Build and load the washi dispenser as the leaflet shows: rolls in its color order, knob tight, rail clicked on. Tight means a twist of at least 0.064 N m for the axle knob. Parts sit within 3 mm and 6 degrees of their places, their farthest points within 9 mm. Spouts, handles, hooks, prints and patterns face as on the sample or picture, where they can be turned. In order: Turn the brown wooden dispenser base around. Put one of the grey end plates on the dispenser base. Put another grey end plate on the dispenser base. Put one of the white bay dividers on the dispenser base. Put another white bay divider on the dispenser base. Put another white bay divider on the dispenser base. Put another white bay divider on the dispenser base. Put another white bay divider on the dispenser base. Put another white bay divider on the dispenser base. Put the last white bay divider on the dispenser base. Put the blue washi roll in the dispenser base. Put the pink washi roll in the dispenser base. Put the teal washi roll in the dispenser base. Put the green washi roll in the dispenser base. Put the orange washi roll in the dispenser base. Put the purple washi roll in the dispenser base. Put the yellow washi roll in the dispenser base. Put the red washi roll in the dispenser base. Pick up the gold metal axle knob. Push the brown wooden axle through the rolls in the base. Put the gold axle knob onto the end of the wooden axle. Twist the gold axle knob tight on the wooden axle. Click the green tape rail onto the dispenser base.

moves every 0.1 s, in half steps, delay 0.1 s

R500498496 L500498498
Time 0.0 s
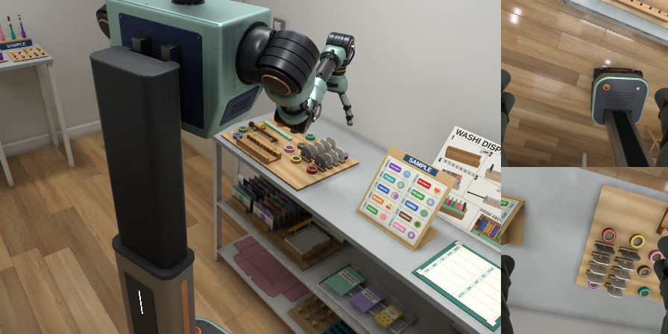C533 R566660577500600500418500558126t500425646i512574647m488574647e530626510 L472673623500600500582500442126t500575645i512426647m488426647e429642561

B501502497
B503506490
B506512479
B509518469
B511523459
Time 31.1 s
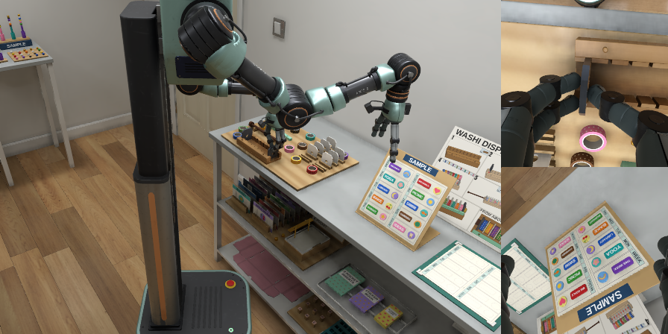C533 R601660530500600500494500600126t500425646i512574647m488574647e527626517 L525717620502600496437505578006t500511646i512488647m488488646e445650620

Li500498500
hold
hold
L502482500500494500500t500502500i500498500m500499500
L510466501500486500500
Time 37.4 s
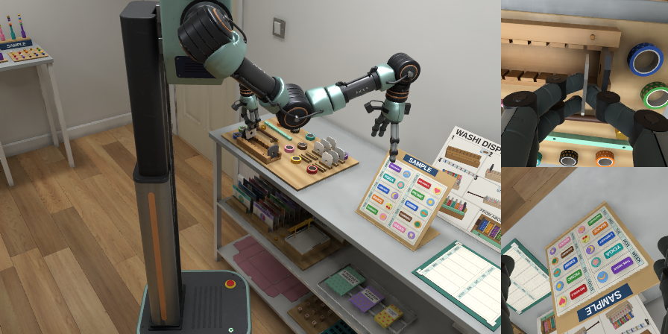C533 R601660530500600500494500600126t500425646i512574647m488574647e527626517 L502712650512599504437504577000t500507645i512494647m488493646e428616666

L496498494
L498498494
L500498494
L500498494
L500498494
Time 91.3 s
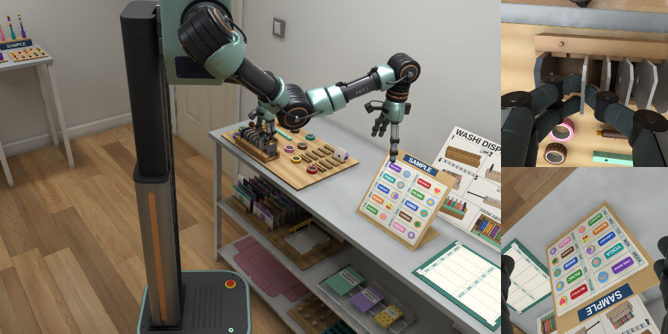C533 R601660530500600500494500600126t500425646i512574647m488574647e527626517 L517715630504600497438505579000t500506645i512492646m488492646e436643636

Lt500503500i500497500m500497500
Li500497499m500497499
Lt500502500
L496500500t500502500i500499500m500499500
Li500501500
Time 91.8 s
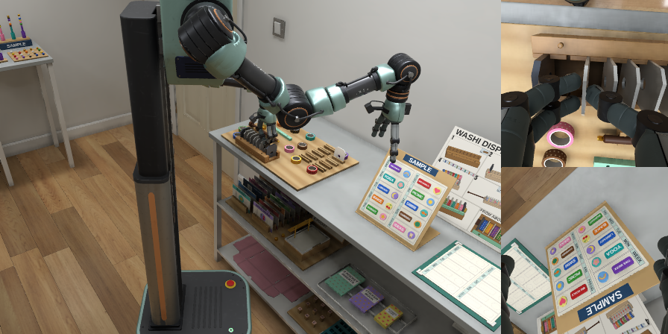C533 R601660530500600500494500600126t500425646i512574647m488574647e527626517 L517717630502600498438503579003t500509645i512488646m488488646e438645634

L496496500t500508500i500497500m500497500
L498480498t500510500i500496500m500496500
L508462498500494500500t500510501
L540458496500474500500t500505501i500497501
L576468492500454500500t500500501
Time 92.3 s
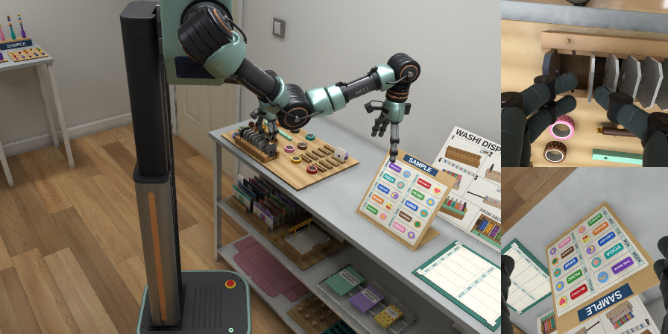C533 R601660530500600500494500600126t500425646i512574647m488574647e527626517 L519712630502600498435503576016t500519645i512485646m488485646e438644635

L604482488500438500500
L615494486500432502500t500498500
L615498486500430502500
L615498486500428502500
L613500486502430500500
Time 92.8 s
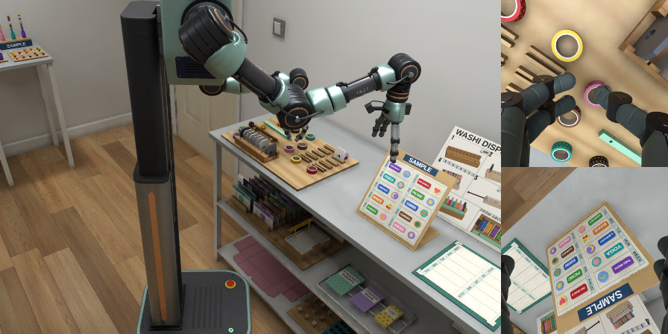C533 R602660530500600500494500600126t500425646i512574647m488574647e527626517 L548709627501600499403501526016t500517646i512484647m488484646e464652626

L615502488502428500500
L615504488500428500500
L612506488500430500500
L604506488502436500500
L594506491502442500500
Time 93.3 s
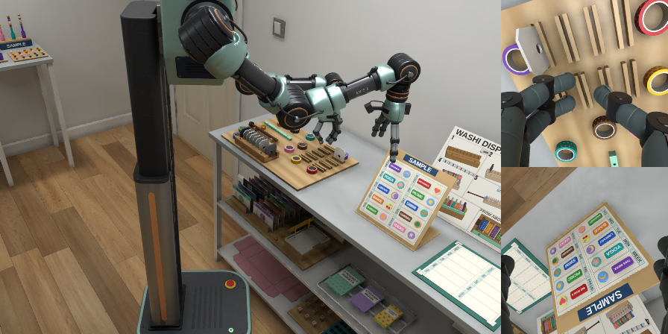C533 R601660530500600500494500600126t500425646i512574647m488574647e527626517 L579711624500600500408500461016t500517646i512484647m488484646e497647618

L564512490500458500500
L532520494500476498500
L510516497500490498500
hold
hold
